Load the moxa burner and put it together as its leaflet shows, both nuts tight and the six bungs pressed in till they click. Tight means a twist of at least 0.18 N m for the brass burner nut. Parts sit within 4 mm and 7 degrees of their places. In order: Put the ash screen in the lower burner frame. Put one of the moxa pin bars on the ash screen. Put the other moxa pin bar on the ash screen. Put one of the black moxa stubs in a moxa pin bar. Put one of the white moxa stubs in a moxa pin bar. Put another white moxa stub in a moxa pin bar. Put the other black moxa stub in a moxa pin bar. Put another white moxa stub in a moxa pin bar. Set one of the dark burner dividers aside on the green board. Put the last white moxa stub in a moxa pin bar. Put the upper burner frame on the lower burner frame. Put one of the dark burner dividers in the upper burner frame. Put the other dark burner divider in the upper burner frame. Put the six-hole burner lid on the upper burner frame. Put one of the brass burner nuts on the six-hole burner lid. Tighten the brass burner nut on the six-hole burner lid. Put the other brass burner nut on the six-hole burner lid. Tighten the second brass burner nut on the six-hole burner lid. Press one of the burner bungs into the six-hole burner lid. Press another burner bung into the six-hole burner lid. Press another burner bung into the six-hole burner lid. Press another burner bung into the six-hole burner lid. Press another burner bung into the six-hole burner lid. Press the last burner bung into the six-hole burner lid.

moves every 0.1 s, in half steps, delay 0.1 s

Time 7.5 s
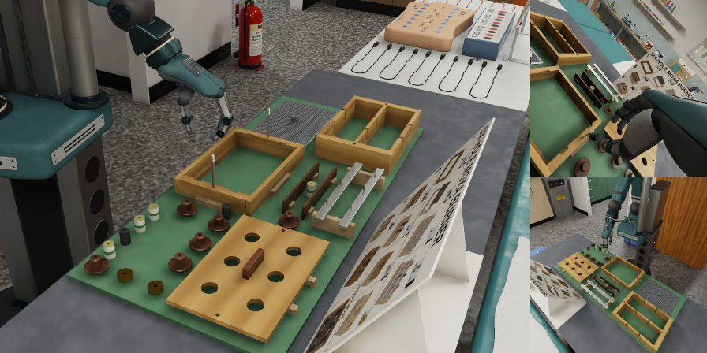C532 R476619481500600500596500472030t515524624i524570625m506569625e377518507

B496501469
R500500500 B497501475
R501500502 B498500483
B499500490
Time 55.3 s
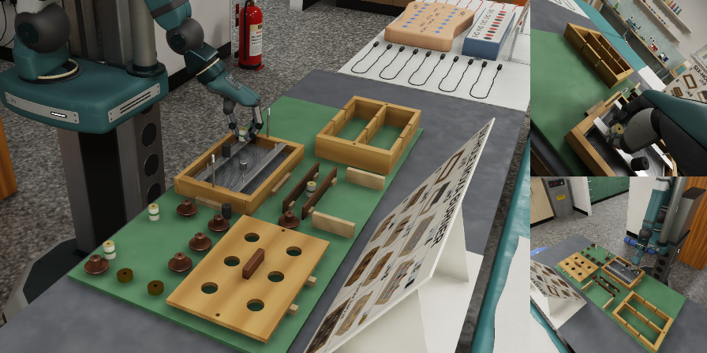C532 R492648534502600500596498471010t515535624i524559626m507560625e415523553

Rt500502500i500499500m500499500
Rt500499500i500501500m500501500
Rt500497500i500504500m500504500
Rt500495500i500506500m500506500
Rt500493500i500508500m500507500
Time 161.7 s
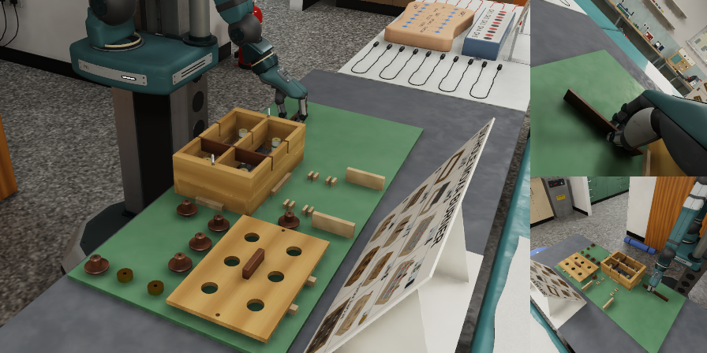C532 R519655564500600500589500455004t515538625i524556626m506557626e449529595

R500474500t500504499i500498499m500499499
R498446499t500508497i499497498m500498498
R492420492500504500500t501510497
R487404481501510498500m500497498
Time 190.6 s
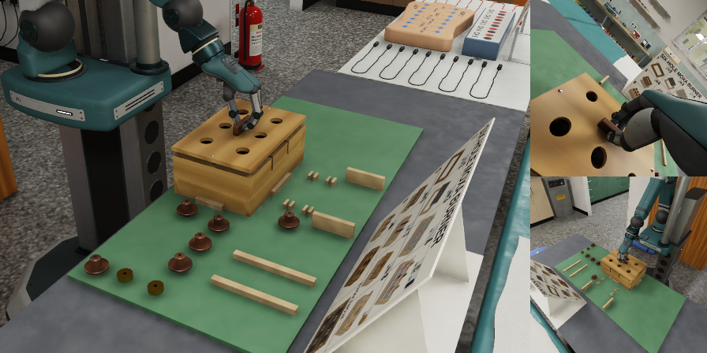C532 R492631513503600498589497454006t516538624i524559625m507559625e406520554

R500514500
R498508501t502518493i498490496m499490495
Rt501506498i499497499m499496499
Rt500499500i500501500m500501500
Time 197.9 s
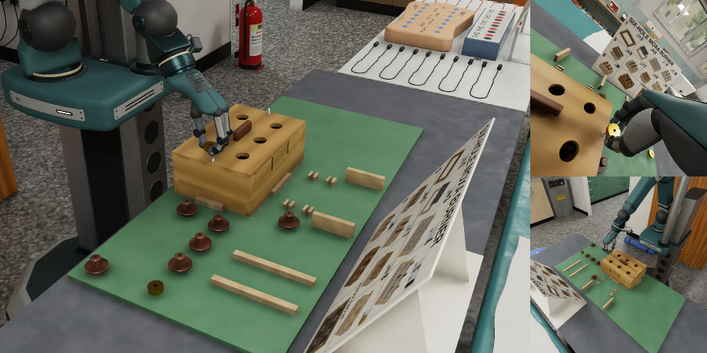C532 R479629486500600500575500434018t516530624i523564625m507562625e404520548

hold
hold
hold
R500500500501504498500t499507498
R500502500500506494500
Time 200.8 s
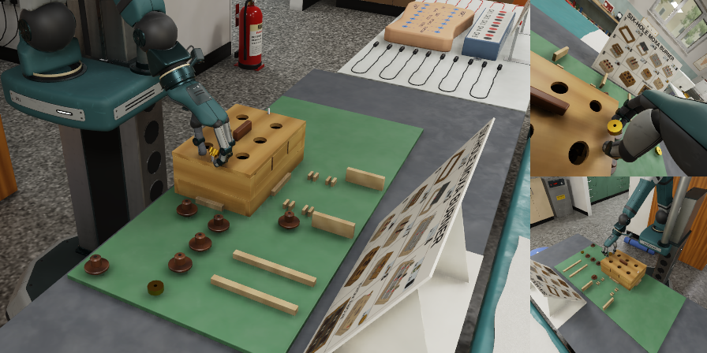C532 R479635487504600501572498431035t515522624i524571625m507571625e406521546

R500478500
R500460500499494504500
R501466504487466522500t501504500i500498500m500499500
R503484505476432542500t500503500m500498500
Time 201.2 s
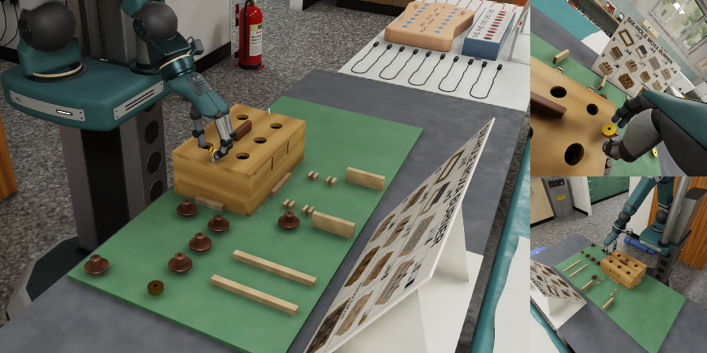C532 R479629487500600499576499434035t515522624i524571625m507571625e404520548

R504492507474414550500
R500492508474410550500t500498500m500501500
R498492507477408547500t500502500i500498500m500499500
R497494505479408545500t500498500i501500500m500501500
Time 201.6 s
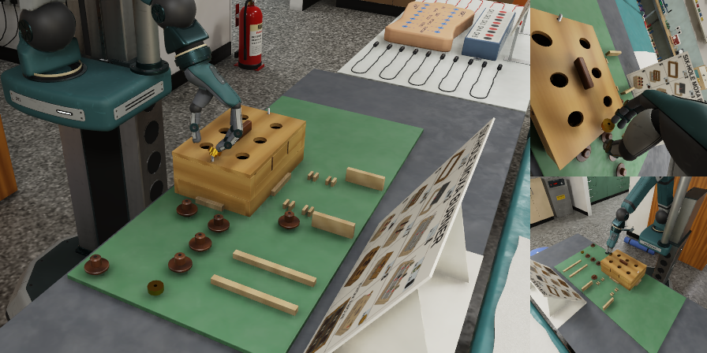C532 R478627487474592471597524489031t515524624i524569625m507570625e406521548

R496496501482408542500t500503500i500499500m500498500
R496496499484406540500t500500501i500501500m500499500
R497496497487404537500
R498496494491406536500t500499500
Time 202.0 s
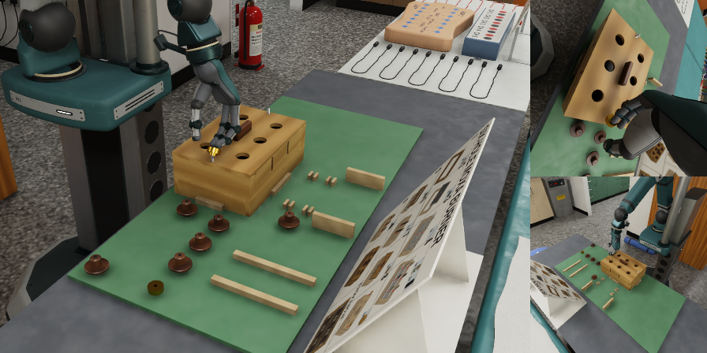C532 R478626486479578441571553546029t515525624i524569625m507569625e409522547

R498498492492406533500
R500498492496404530500
R502500491499406527500
R504502491503406526500
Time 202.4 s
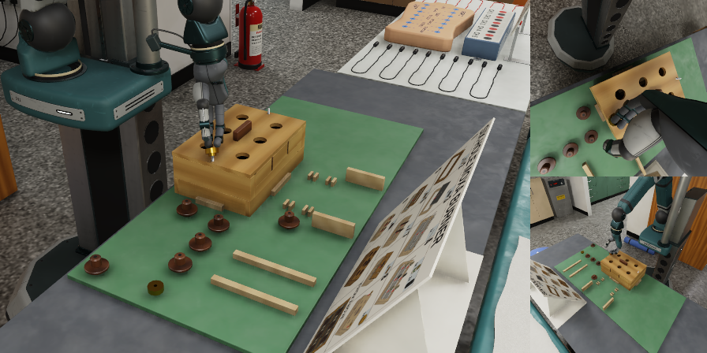C532 R479625485508573432511567574030t515524624i524569625m507569625e412523545

R506502490506406523500
R508506492509412518500
R505520497507444511500
R502530499503480503500
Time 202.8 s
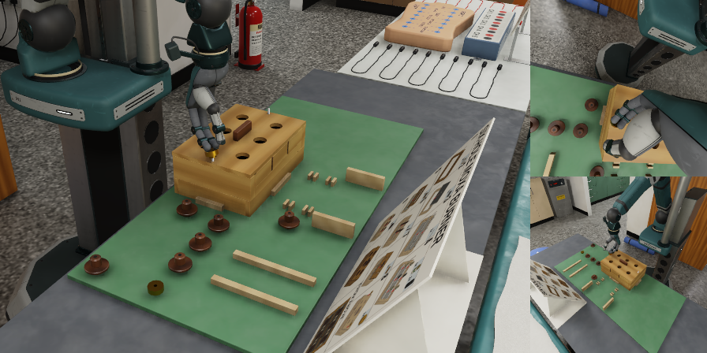C532 R481626484536579451454561564030t515524624i524569625m507569625e416526541

R500520500
Rm500503502
Ri501506501m500506502
Ri501507502m500507503
R501510498500508500500i501508502m500508503
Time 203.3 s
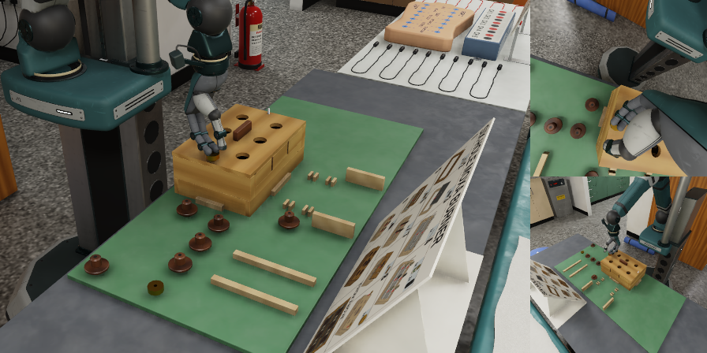C532 R481629484537580453451560563025t515524624i523565624m506564623e417527540

R501510498500550500500i501508502m500509503
R499512496499596498500i501509502m500510503
R497512497498616499500i502510502m500510504
R497512497500620500500i502511502m501511504
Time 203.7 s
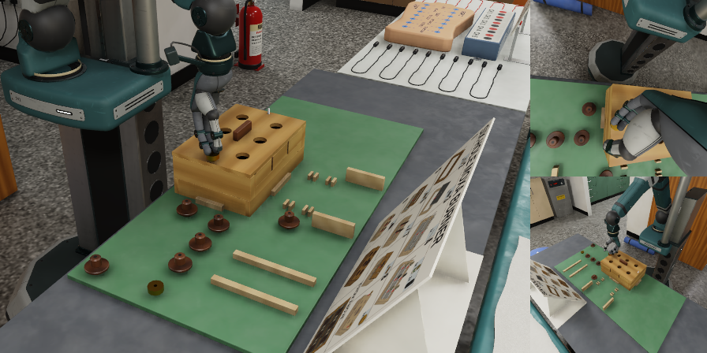C532 R480628484518580443475560576026t515524624i523565624m506565624e419528539

R497512497500620500500i502511502m501511504
R496512499500622500500i502512502m501512504
R496514499500622500500i502512502m500512504
R496514501500622500500i502512502m500513504
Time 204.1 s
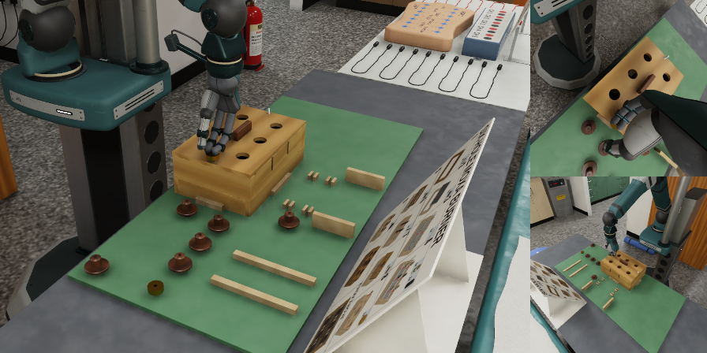C532 R478628484467580450543560567028t515524624i524567625m506567624e422530537

R496514501500620500500i502513502
R496514501500620500500m500513504
R498516501500622500500i502513502m500514504
R499516502500622500500
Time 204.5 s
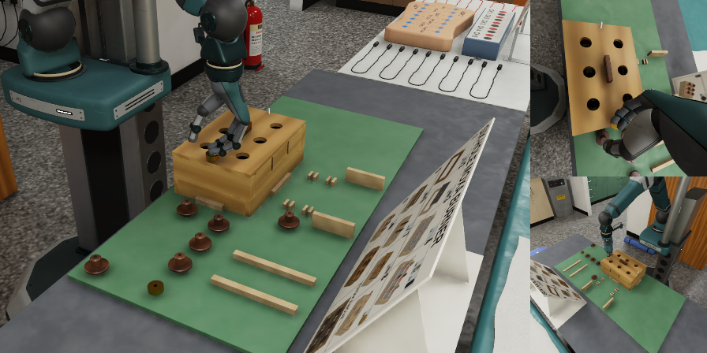C532 R476628487440580493579560509028t515524624i524567625m506567625e423532534

R499516502500622500500i502514501m500514503
R499516502501622502500m500515503
R500516500502620501500
R500516500502622501500i502514502
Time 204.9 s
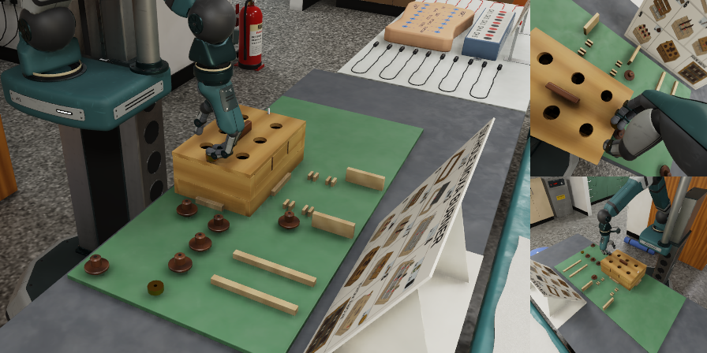C532 R478628489458580542557560443029t515524624i524568625m506568625e420531534

R500516500502622501500i502515502m500516504
R502516501502622501500
R502516499502622501500m500516504
R502516499502622501500
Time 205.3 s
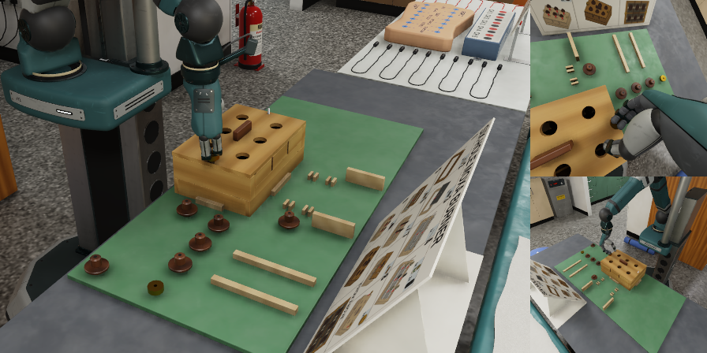C532 R480628490506580559492560420029t515524624i524568625m506568625e417529535

R502516499502622501500i502515502
R502516499502622501500m500517504
R501516498502622501500
R499518498500622500500i502515502
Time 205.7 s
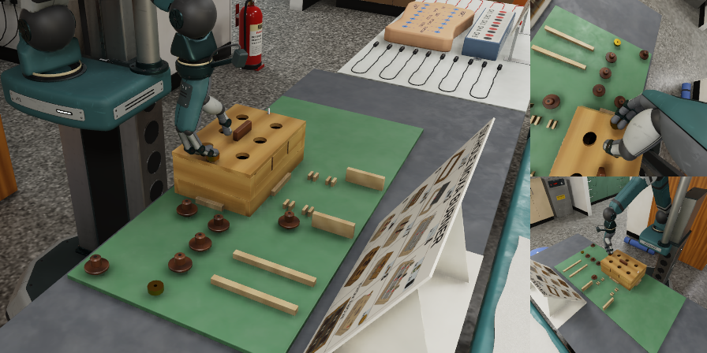C532 R482628488551580533433560456030t515524624i524569625m506569625e415526538

R499518498500620500500m501516503
R499518498502612501500
R499518498502572501500
R500518500500528500500
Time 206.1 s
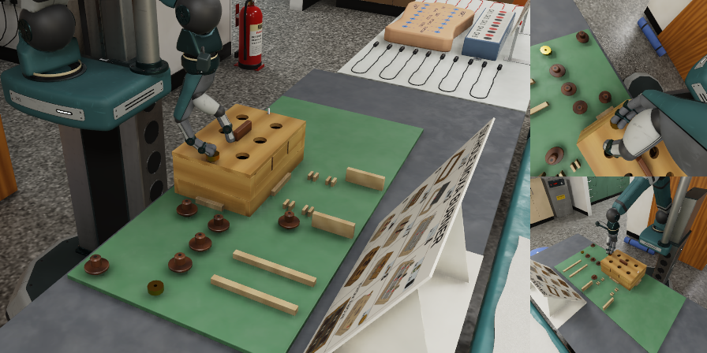C532 R483628486558580483424560522030t515524624i524569626m506570625e415526540

hold
hold
R500504500m501515503
R500492500500492500500i502515501
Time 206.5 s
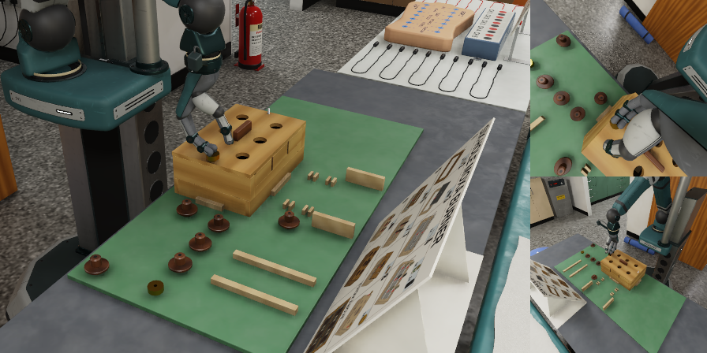C532 R482628485555580476427560531030t515524624i524569626m506570625e416526540

R500492500500452500500
R501498502500408500500m500507501
R501502504500386500500i501503500
R499504504499382498500i501501500m500502501
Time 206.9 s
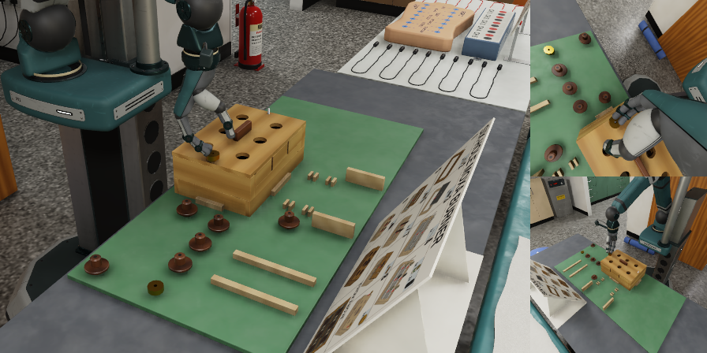C532 R483626486560580497420560504042t515524624i525580627m507581628e414526540

R499504502499380498500i501499499m500500501
R499504502499380498500i500497499m500498500
R499504502499382498500i500497499m500495499
R497502503499382498500i499492499m500494498
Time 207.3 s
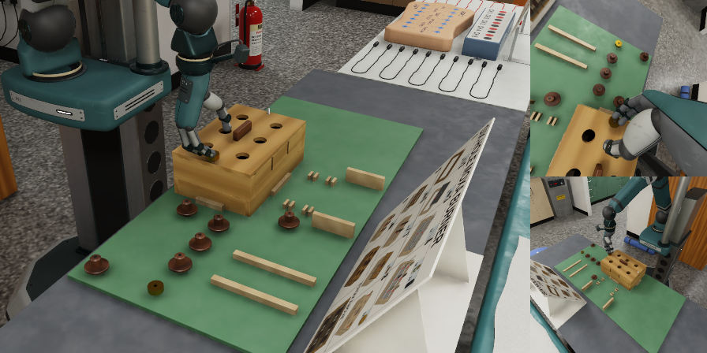C532 R482626489540580545446560441040t515524624i526579626m507579628e415527538

R496500501499382498500i498492500m500494499
R494500502500380500500m500494498
R496500499500382500500i499497500
R496500499499382498500
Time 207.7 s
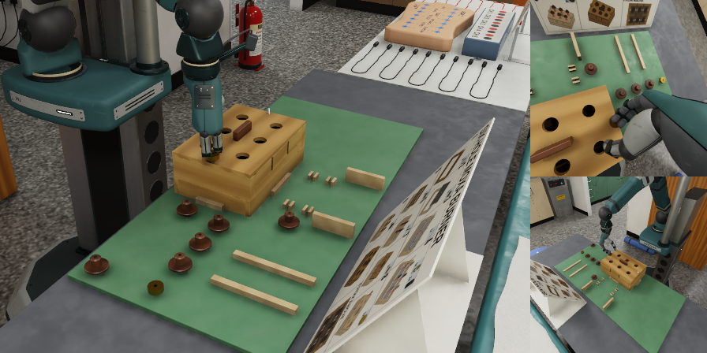C532 R479626490490580560512561421032t515524624i524571626m507572626e418529535

R496500499500380500500
R495500497500380500500
R497500497500382500500
R499500496500382500500
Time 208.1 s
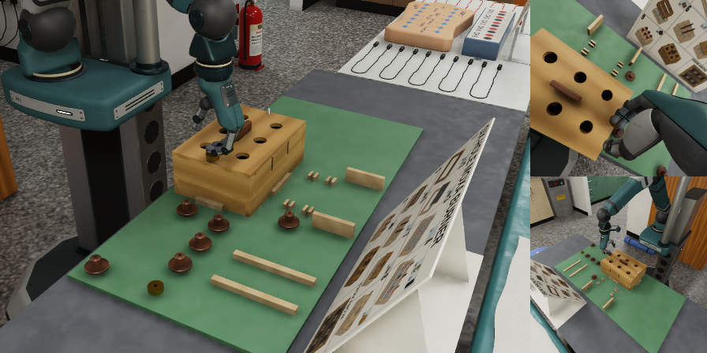C532 R477626489448580530569560460031t515524624i524570625m507570625e421531534

R499500496500382500500
R499502496500382500500
R501500496500382500500
R501500496500382500500
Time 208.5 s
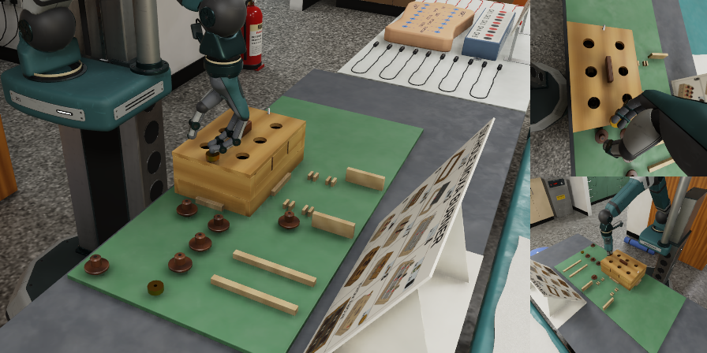C532 R476626486444580479575560528030t515524624i524569625m507570625e422531536

R501500498500380500500
R503500497500380500500
R504500499501382502500
R504498499501382502500
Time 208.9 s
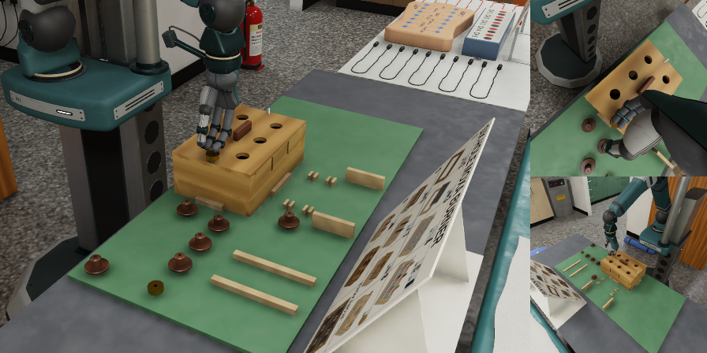C532 R478626483481580443525560576030t515524624i524570625m507570625e420529538

R504500501500380500500
R504502501500390500500
R502514501500432500500
R500528500500476500500
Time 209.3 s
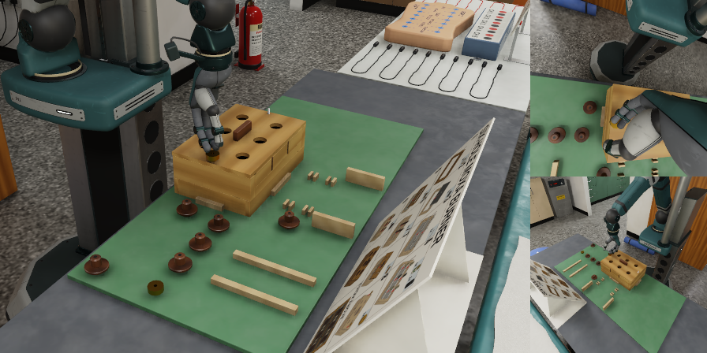C532 R481626484531580449458560568030t515524624i524570625m507570625e417527541

R500522500500496500500
hold
Ri501506501m500506502
Ri501507502m500507503
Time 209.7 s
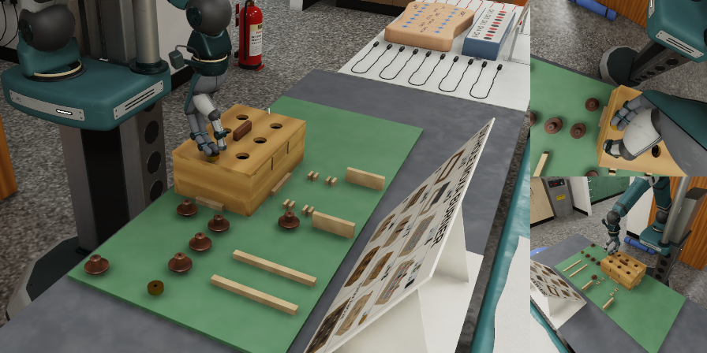C532 R481629484537580453451560563025t515524624i523564624m506564623e417527540

R503510497500508500500i501508502m500508503
R501510496500550500500i501509502m500509503
R499512496500596500500i502510502m500510503
R499512496500616500500i502510502m500510504
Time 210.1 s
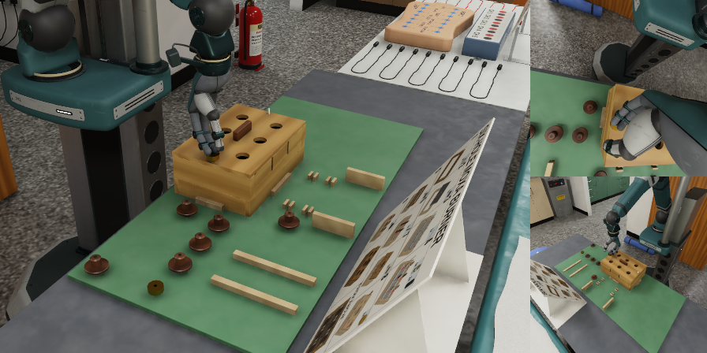C532 R481629484524580445467560573026t515524624i523565624m506565624e418527540

R497512497500620500500i502511502m501511504
R495512497500622500500i502511502m501511504
R496514499500622500500i502512502m501512504
R496514499500622500500i502512502
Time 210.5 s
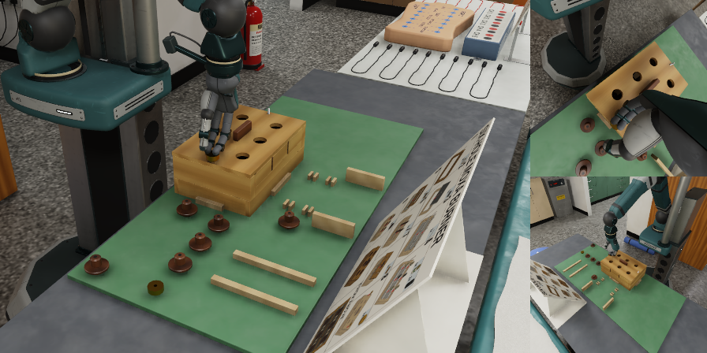C532 R478628484473580446535560572027t515524624i524566625m506566624e421530538

R496514499500622500500m500513504
R496514501500622500500i502513502m500513504
R496514501500622500500m500514504
R496514501500622500500i502514502
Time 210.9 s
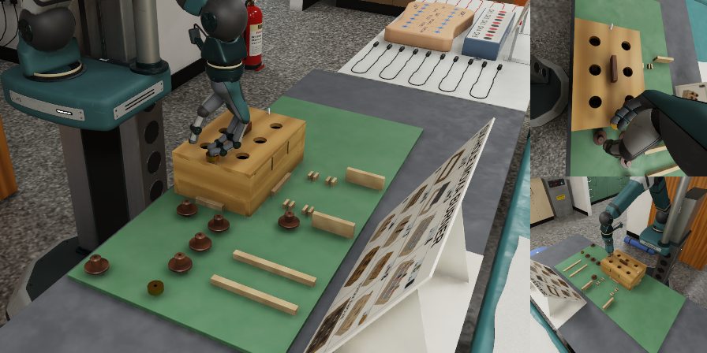C532 R477628486442580487578560517028t515524624i524567625m506567625e423532535

R499516502501620502500m500514504
R499516502502622501500i502514502
R499516502502622501500m500515504
R501516502502622501500i502515502
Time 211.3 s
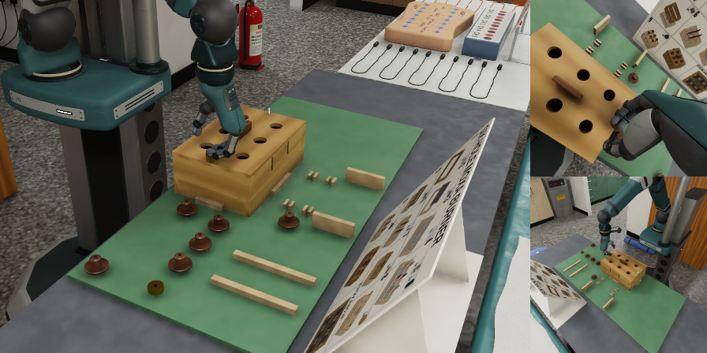C532 R477628489453580537563560450028t515524624i524567625m506568625e421531533

R500516500502622501500
R500516500502622501500m500515503
R500516500502622501500i502515501m500516503
R502516499502622501500i502516501
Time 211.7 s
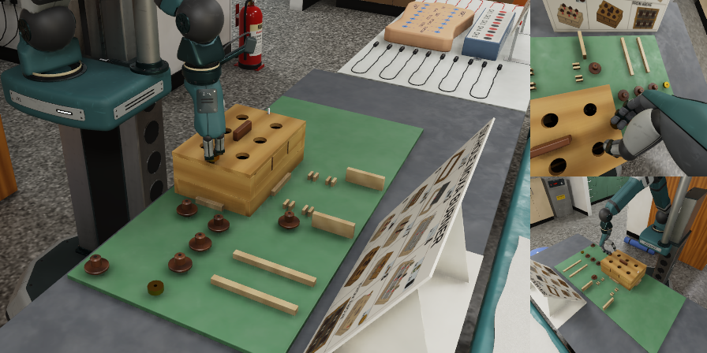C532 R480628490500580560501559420029t515524624i524568625m506568625e418529535

R502516499502622501500
R502516499502620501500
R502516499502622501500m500516503
R501518498502622501500
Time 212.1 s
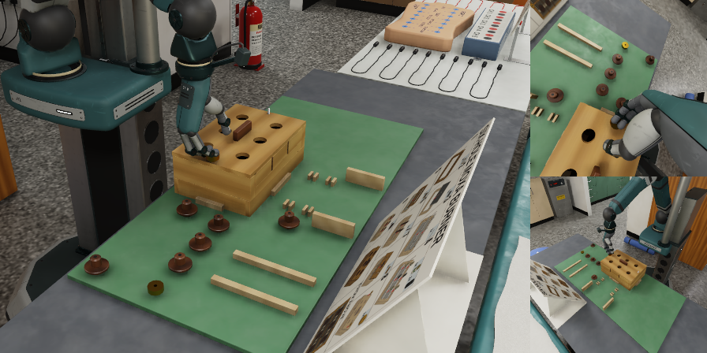C532 R482628489547580538439560448030t515524624i524569625m506569625e415527538

R499518496502622501500
R499518496502622501500m501515504
R499518498502612501500
R499518498502570501500m501515504
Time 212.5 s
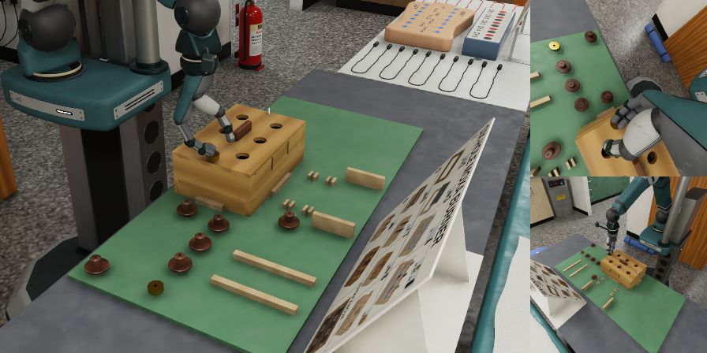C532 R483628486559580488422561515030t515524624i524569625m506569625e415526540

R500518500500528500500
hold
hold
R500502500
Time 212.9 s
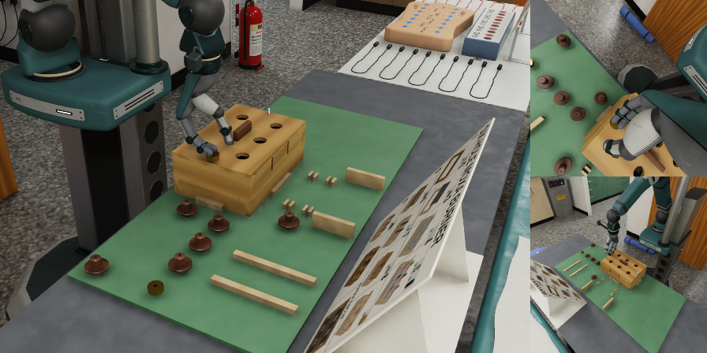C532 R482628485556580476427561531030t515524624i524570625m506569625e415526540

R500490500501492502500
R501492502500452500500
R501500502500408500500i501506501
R499502502500386500500m500504501
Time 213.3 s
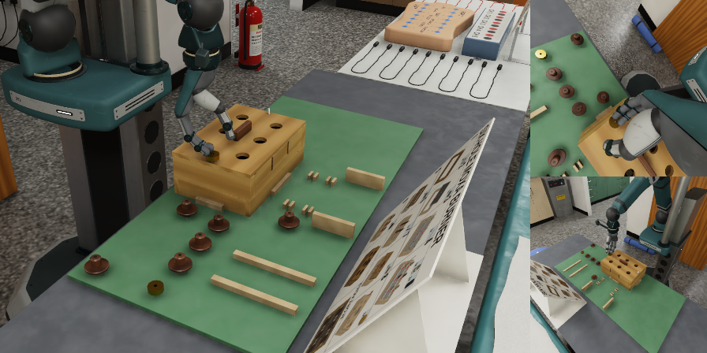C532 R483626486559580491421560513041t515524624i525580626m507579628e415526541

R499504502500382500500i501501501m500502501
R499504502499382498500i500498500m500500501
R499504502499382498500i500495499m500498500
R499504502499380498500i500494499m500497499
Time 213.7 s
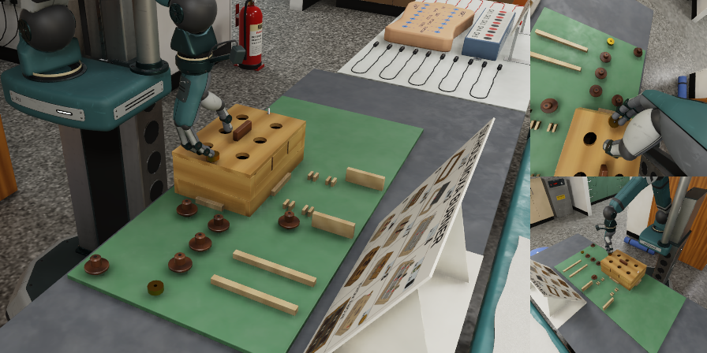C532 R482626489545580540440560447040t515524624i525579627m507579629e414526539

R499502502500380500500i499493499m500497499
R496502501500382500500i499494499m500496498
R496500499500382500500m500494497
R496500499499382498500m500494498
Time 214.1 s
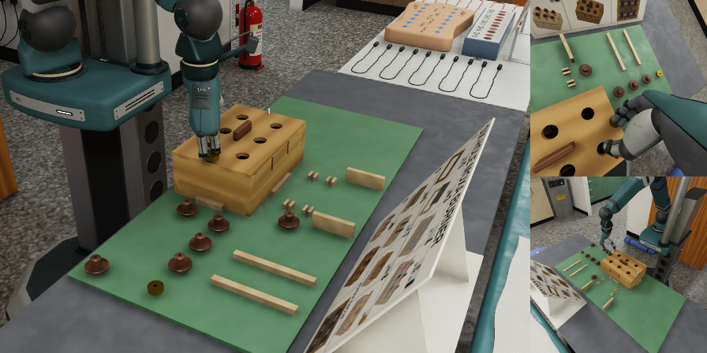C532 R480626490497580560503560420034t515524624i524571626m506574627e417528536

R496500499499380498500
R496500499500380500500
R495500497500382500500
R497500497500382500500
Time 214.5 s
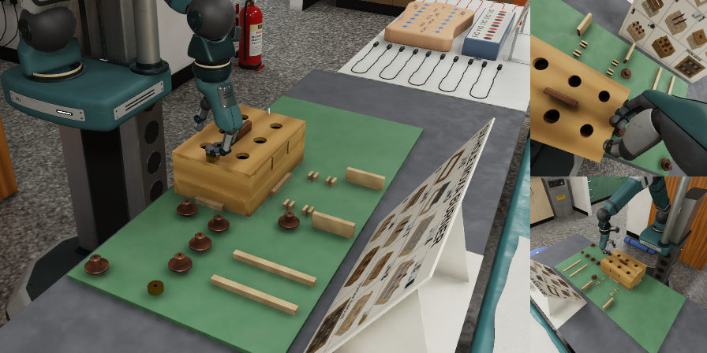C532 R477626489452580536564560453031t515524624i524570625m506569626e420530534

R497500497500382500500
R499500496500382500500
R499500496500382500500
R501500496500382500500
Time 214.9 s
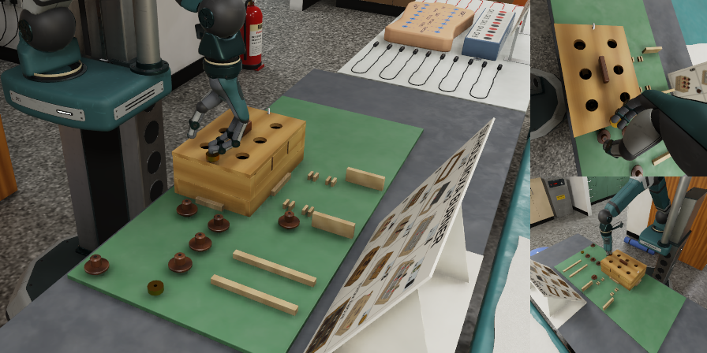C532 R476626486442580485578560520030t515524624i524570625m506569626e422531535

R501500496500380500500
R501500498501382502500
R503500497500382500500
R504500499500380500500
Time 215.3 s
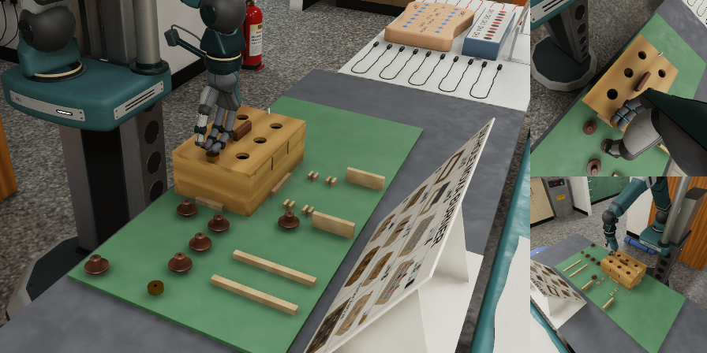C532 R478626484475580445534560572030t515524624i524570625m506569626e421529538

R504500499500380500500
R504500501500382500500
R504502501500390500500
R502514501500430500500
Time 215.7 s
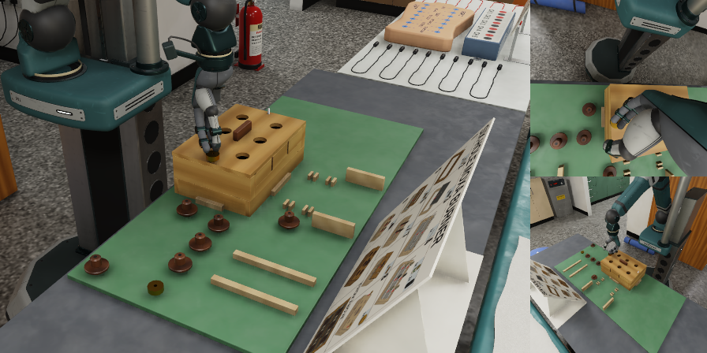C532 R481626484527580446465561572030t515524624i524570625m506569626e418527540

R500528500
R502522499
R503514497500500500500m500504501
hold
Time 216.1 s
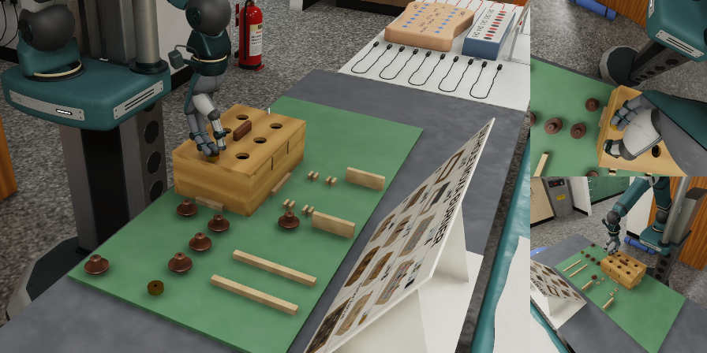C532 R481629484537580452451560563026t515524624i524565624m506565624e417527540

R503512497i500506502m500507502
R503512497500510500500m500508502
R503512495500550500500i500507502
R501512496500594500500i500508502m500509503
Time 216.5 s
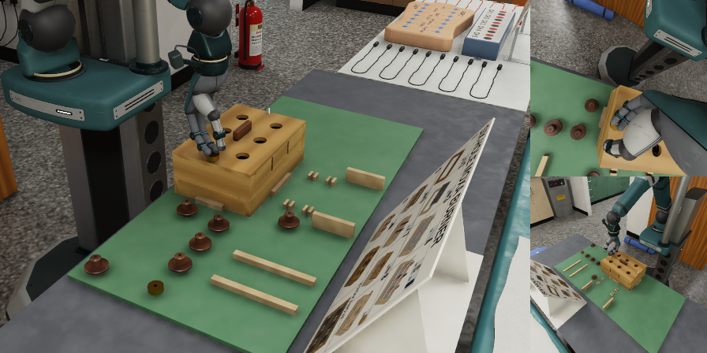C532 R481629484533580450455560566026t515524624i523565624m506565624e418527540

R499512496499616498500i501509502m500510503
R499512496498622499500i501510502m501510503
R499514496500622500500i501510502m501511504
R497514497500620500500i502511502
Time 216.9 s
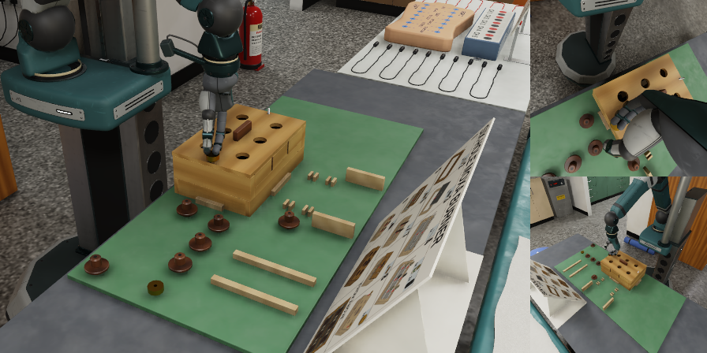C532 R479629484485580442519560578027t515524624i523566625m506567624e421529538

R497514497500622500500m500511504
R496514499500622500500i502512502
R496516499500622500500m500512504
R496516499500622500500i502512501
